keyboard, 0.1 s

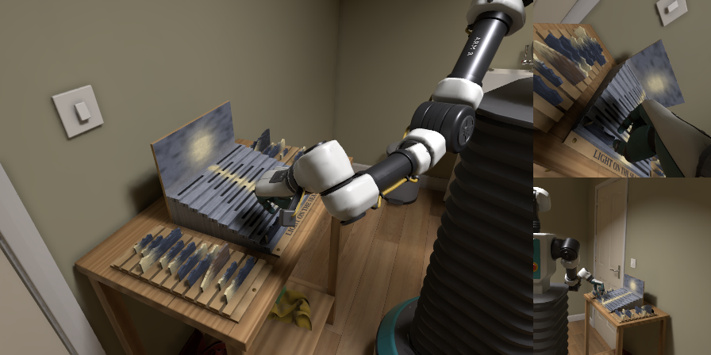R -3 434 570, 7 93 36, -85 -13 50, 3, tips 14 34 124, 15 60 126, 7 43 72, -10 40 65, -21 39 59. Base. Camera 1354, -3 52 86, 100 6 0

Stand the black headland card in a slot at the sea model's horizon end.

> a2 r3 w19 k1 e1 j2 middle -1 0 1
